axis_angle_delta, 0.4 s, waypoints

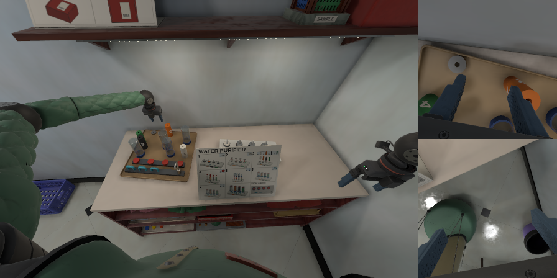R 438 -500 316, 0 0 -100, 0 -100 0, 110. L 894 466 146, 22 1 -98, 7 -100 0, 56. Base. Head 7 47. Camera 140 8 819, 67 8 -74, 12 -99 0

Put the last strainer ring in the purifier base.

right position: 0.0 0.1 0.0; rotation: -0.82 -0.57 0.07 0.1
left position: -0.2 6.1 -7.2; rotation: 0.08 -0.86 -0.50 2.3
